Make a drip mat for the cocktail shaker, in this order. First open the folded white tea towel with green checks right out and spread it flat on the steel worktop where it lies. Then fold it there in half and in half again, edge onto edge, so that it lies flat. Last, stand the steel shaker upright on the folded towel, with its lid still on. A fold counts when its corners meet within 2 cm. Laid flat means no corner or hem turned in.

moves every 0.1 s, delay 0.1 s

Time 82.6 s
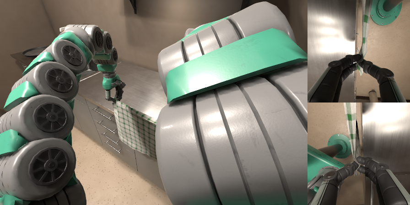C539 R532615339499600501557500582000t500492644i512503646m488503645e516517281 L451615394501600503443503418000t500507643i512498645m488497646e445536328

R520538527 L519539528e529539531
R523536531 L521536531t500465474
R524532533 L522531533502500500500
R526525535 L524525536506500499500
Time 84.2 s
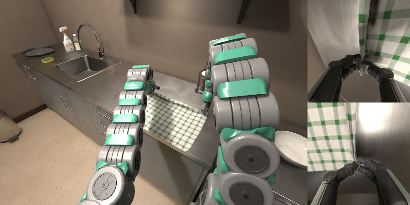C539 R579641408500600499557501582000t500492644i512503646m488503645e559538358 L499642462515580559448556436000t500507644i512498645m488497645e482590359

R514503517 L512502518508500497500e504514504
R507500509 L504500509505500499500
R503500503
hold
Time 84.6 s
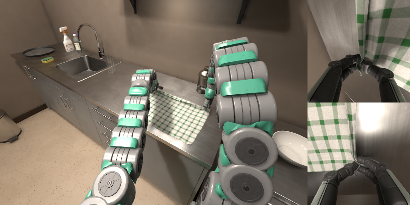C539 R582642412500600499557501582000t500492644i512503646m488503645e562541361 L502643467516575564448562441000t500507644i512498645m488497645e483595360

hold
R503501502t500534474i500471480m500474483 L500498503500500499500t500466474i500526483m500528481
R504501503t500523485i500483489m500486491 L501498505t500478485i500514491m500516490
R504502504t500497498i500509499m500510500 L500498505t500504498i500489500m500490499
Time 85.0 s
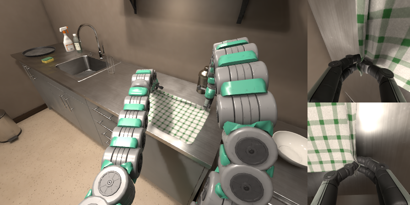C539 R583642413500600500557500582000t500492644i512503646m488503645e563541362 L503642468517575564449562441000t500507643i512498645m488497645e483596361

R504502504t500476502i500528501m500528502 L501499504t500525502i500471502m500472501
R504502503t500472502i500531501m500531502 L501500503t500529503i500468503m500468502
R503502503t500476503i500525501 L501500503i500475502
Rt500490501i500511500m500511500 L501499502i500489500m500489500
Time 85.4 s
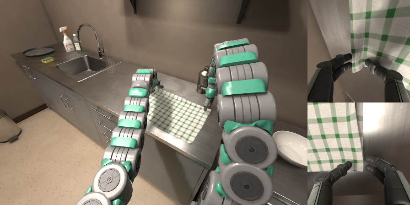C539 R584642414500600500557500582040t500471645i512527647m488528647e564542363 L503642469517575564449562441036t500525644i512473647m488472646e483598362

Rt500498500i500503500m500503500 Lt500512501i500497500m500498500
R500500501 L500501501t500513501
Ri500499500m500499500 L500501501t500514502i500501500
Lt500515502
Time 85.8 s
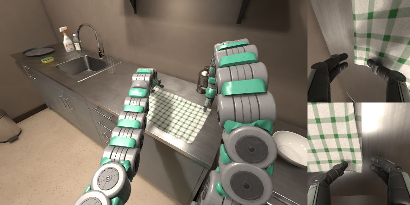C539 R584643415500600500557500582051t500466645i512534647m488534646e564542363 L504641470517575564449562441045t500528644i512466647m488467646e482599363

Lt500515502
R500499500 Lt500516502
R501495501 L500498501501500499500t500516502
R501490501 L500492501503500499500t500517502
R501481502 L501482501505499498500t500515502
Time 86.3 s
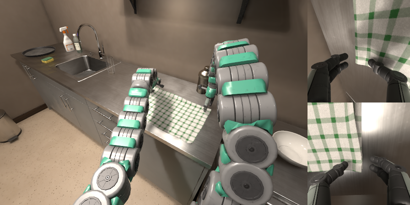C539 R584642415500600500557500582050t500466645i512533647m488533646e564542363 L504641470517575564449563441048t500532645i512467647m488467647e482598363

R500474503500499500500 L501474501506499497500e505487490
R498475504500496500500 L502475495503497496500t500496500
R495482505500493500500 L502482488500495495500t500490499
R490491506500489500500 L501490480495492494500t500489499
